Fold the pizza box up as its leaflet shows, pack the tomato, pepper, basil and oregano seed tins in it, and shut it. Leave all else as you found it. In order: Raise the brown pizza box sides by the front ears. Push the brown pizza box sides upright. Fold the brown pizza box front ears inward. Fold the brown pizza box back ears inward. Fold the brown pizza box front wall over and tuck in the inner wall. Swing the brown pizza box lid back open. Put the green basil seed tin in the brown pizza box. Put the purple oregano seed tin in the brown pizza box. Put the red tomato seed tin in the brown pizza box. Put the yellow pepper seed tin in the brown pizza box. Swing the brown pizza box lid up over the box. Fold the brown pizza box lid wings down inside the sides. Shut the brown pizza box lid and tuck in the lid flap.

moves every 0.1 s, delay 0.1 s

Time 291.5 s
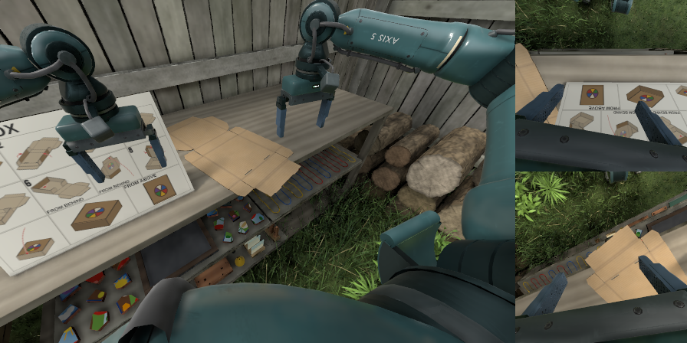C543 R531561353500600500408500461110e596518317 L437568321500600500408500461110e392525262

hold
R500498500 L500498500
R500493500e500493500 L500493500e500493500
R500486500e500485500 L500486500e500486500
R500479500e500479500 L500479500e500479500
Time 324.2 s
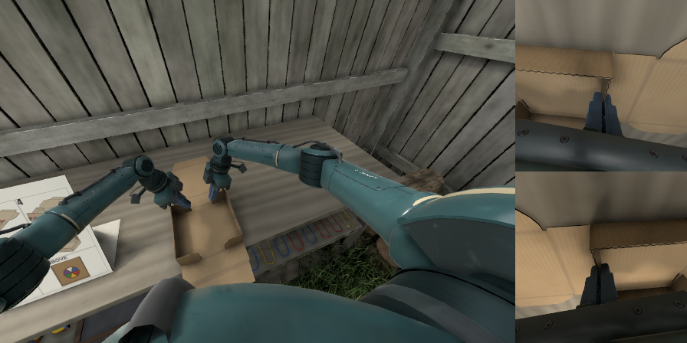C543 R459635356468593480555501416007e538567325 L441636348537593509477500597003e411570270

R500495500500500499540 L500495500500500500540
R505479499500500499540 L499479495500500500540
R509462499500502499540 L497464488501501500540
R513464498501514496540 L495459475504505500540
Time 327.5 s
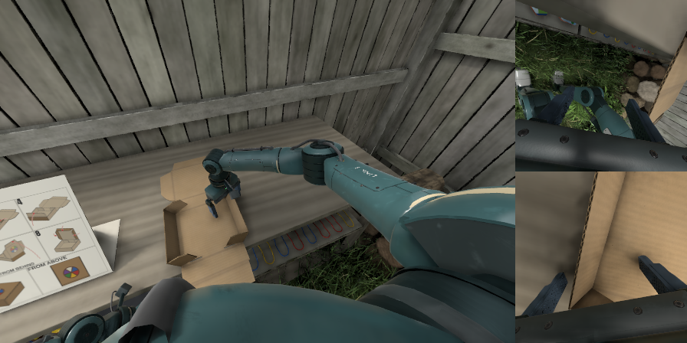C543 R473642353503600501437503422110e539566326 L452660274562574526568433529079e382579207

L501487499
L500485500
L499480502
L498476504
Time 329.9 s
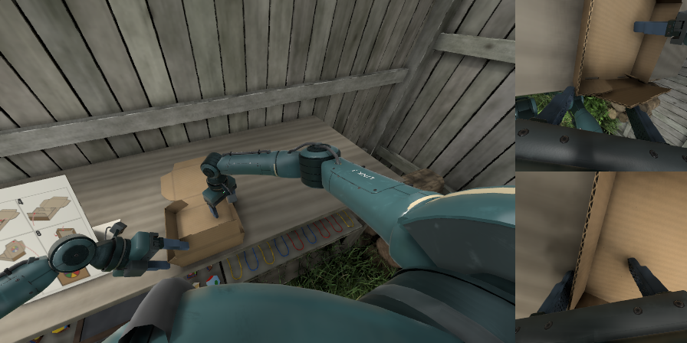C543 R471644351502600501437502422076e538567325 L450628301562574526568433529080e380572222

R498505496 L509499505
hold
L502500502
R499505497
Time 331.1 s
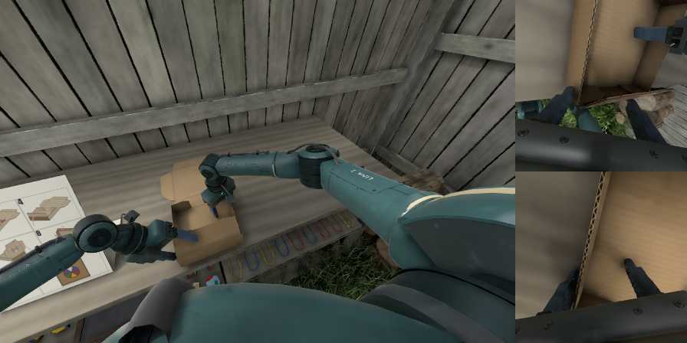C543 R470644350502600502437503422069e537567325 L452629307551583521577444532080e382573232

L498508512495499513500
L499509510495499514500
L500509507495499514500
L500508505494499513500
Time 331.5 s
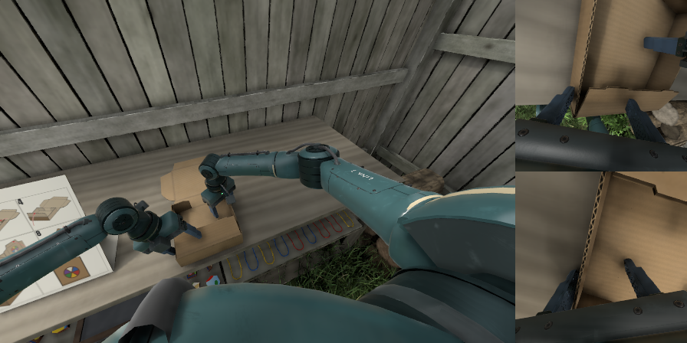C543 R470644350502600502437503422069e537567325 L452631310535593514585463536080e386572242

L500507502494497513500
L500505500494495513500
L500505499495496509500
L500506499496498505500
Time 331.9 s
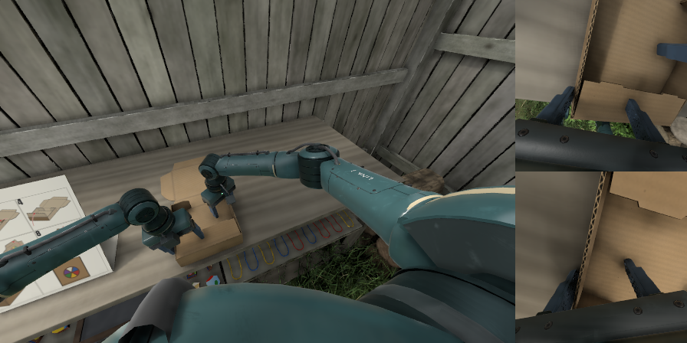C543 R470644350502600502437503422069e537567325 L452633311517598508589481542079e391571251

L500507499498499503500
L500507498499498502500
L496506493498491501500
L492506487496481499500
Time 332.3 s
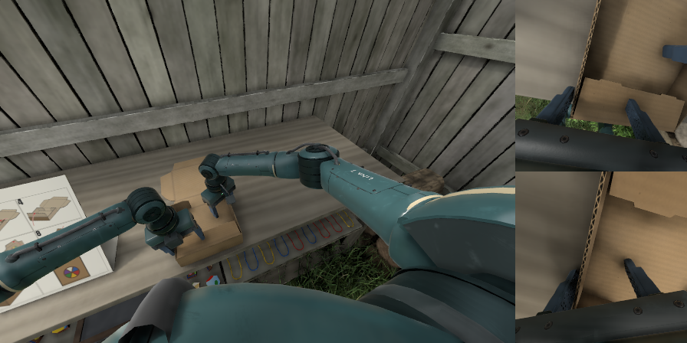C543 R470644350502600502437503422069e537567325 L452634311513599506588485545080e393571253

L490506482495470499500e491503485
L491506480494463499500
L498506483494462498500
L504505487494464496500
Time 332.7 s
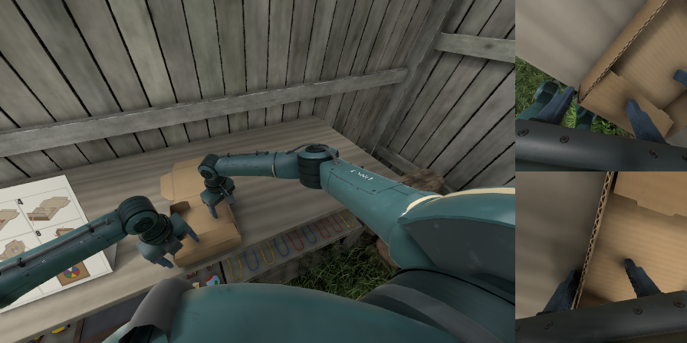C543 R470644349502600501437502422069e537567325 L450634305514599507560486579080e390573248

L509506490494464495500
L511506492494465493500
L512505494494465491500
L513504497493464489500
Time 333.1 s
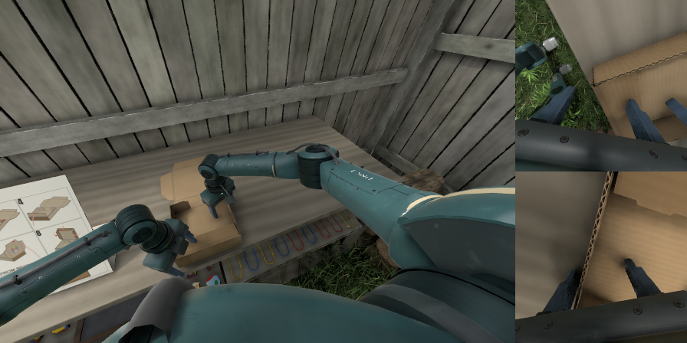C543 R470644349502600501437502422069e537567325 L454634302519598510512488598080e390577244

L514502499492464487500
L513500500492466486500
L509500499494479490500
L504502498497492495500
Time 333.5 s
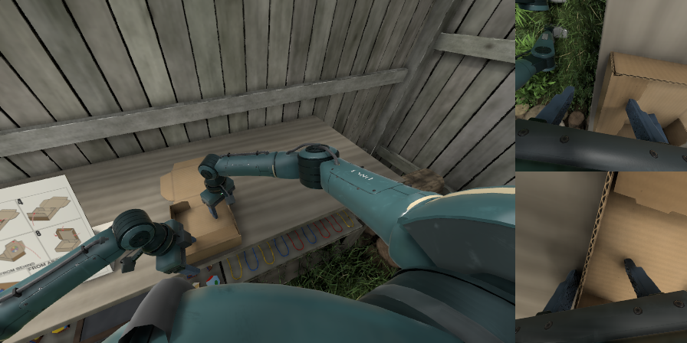C543 R470644349502600501437502422070e537567325 L459634303530594514463497593080e392583240

hold
hold
L499502506497501502464
L497502514495501505500
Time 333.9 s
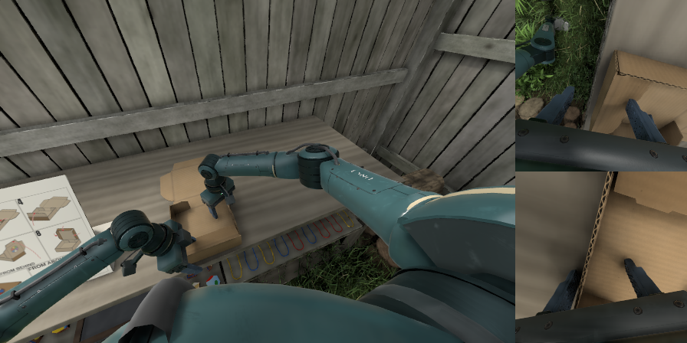C543 R470644349502600501438502422069e537567325 L460633303531594515460499592080e392583239

L497507513495500508500
L498513505495500510500
L499517499494500511500
L499517497494500510500
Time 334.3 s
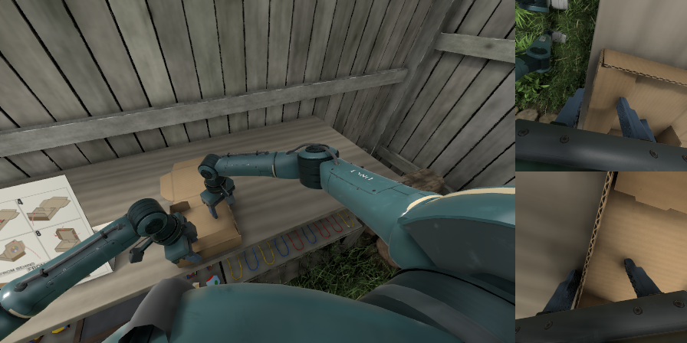C543 R470644349502600501437502422070e537567325 L458636307519598510461499592046e396583246

L499512497496500507500
hold
hold
hold
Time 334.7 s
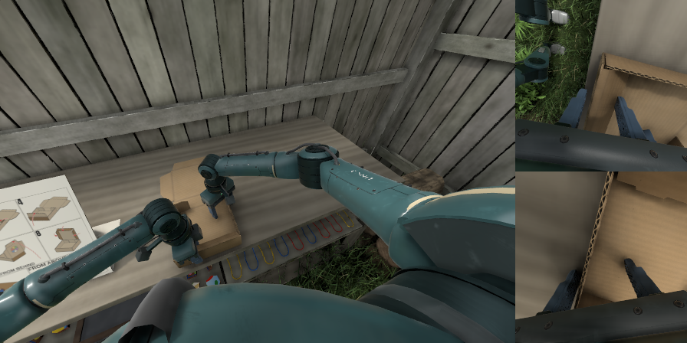C543 R470644349502600501437502422069e537567325 L458639307511599506461499592044e400583250

L501504495498500500492
L502504493498500501500
L503503492498500500492
L502501493498500498500
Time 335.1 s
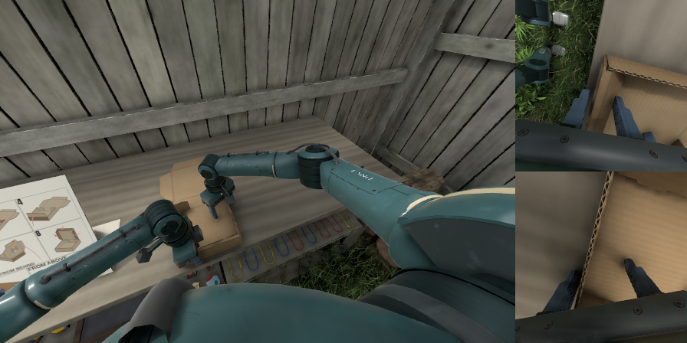C543 R470644349502600501438502422070e537567325 L459640306510599505461499592033e400584250

L502500495499500495492
L501500496500500494500
L502500496501500492492
L502500497501500490500
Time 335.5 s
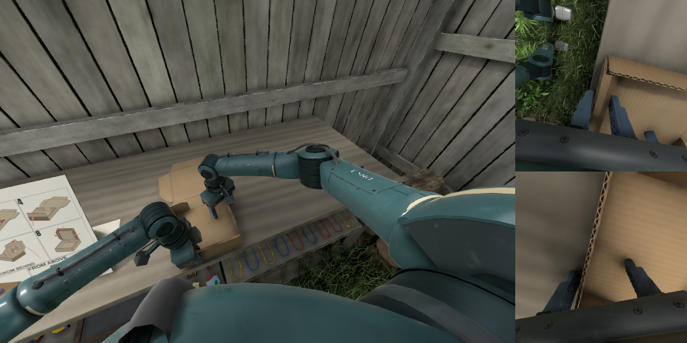C543 R470644349502600500438502422070e537567325 L459639305516598506460501592022e399584248

L502501497502500488500
L502501497503501487500
L502501497502501490492
hold
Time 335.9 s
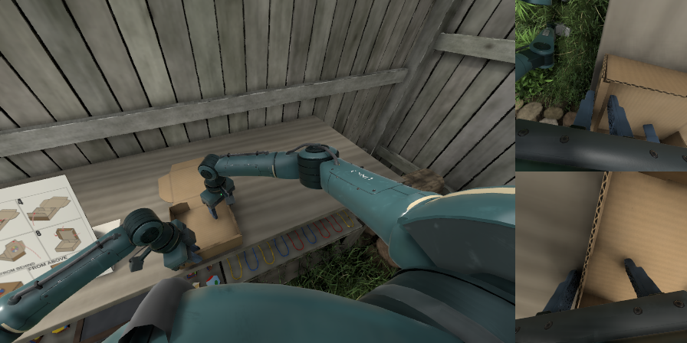C543 R470644349502600500438502422070e537567325 L460639305530595512460501592021e395585242

hold
hold
L502502497496500502492
L501502497494500506500
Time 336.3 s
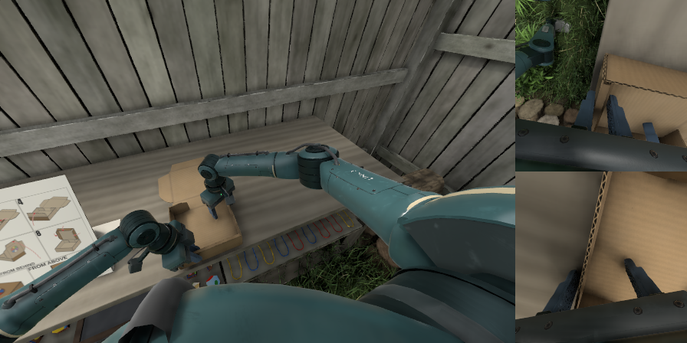C543 R470644349502600500438502422070e537567325 L460639305531594513460501592019e394585240

L501502497492500509500
L500502497492500511500
L499502497492500511500
L499502498493500509492
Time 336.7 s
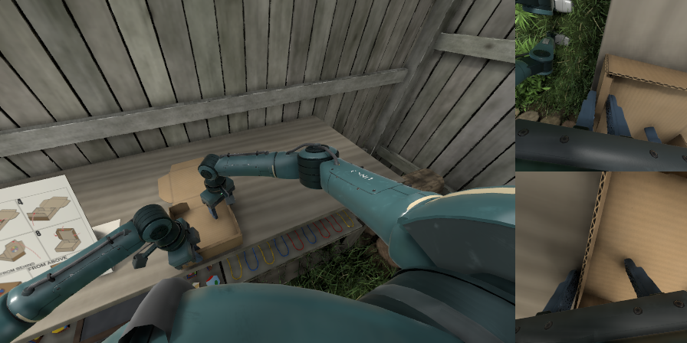C543 R470644349502600500438502422070e537567325 L460639305518598507461501592016e397584246

L499502498497500502500
L499502499499500495500
L500502499501500491500
L500502499502500489494
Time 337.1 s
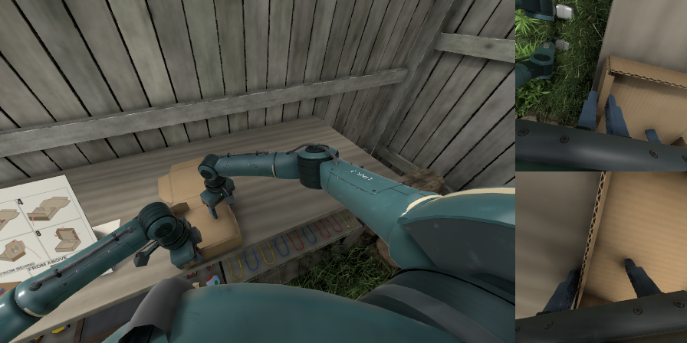C543 R470644349502600501438502422070e537567325 L460639304517598506460501592014e398584248

L500502500502501488500
L500503500503501488500
hold
L499503500500500496496
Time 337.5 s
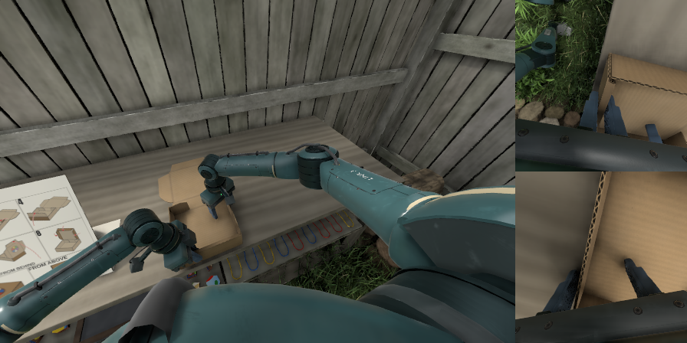C543 R470644349502600501438502422070e537567325 L460638304531595511460502592011e395585242

hold
L499503501499501498496
hold
L498503501
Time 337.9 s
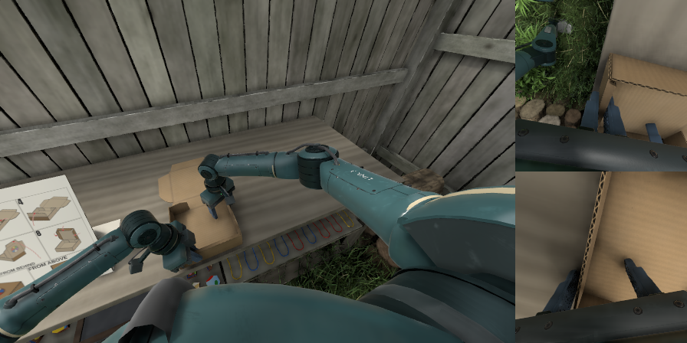C543 R470644349502600501438502422070e537567325 L460638304532594511461502592009e395585241

R502502501 L498503501499500498506
R502488501e502489505
R503470500 L499504500
R502454497
R503452489500500501500
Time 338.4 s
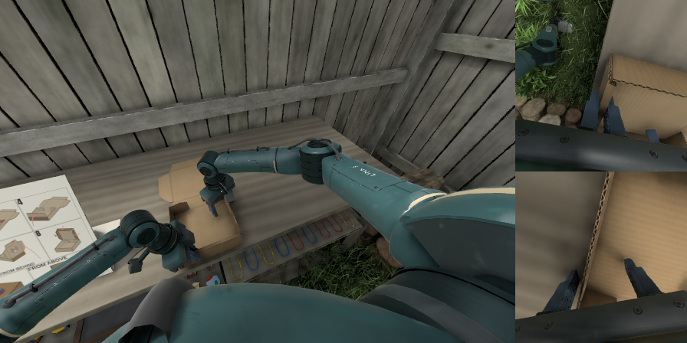C543 R471638349503600501437503422070e539563327 L460638304532594511461503592009e395585240

R504458475497499506500
R506468459495497511500
R508482448493496515500e544502501
R508493443492496518500e546508497
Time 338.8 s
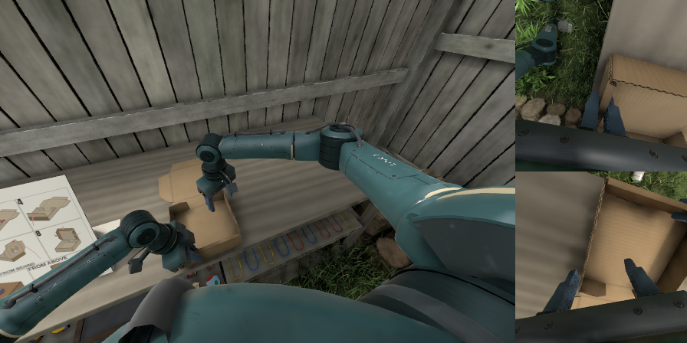C543 R473621339495600499439496421070e550558330 L460638304532594511461503592009e395585240

R509500443492496517500
R508505447494497513500
R507512454496498509500 L500506499
R506518462497499505500 L500508499
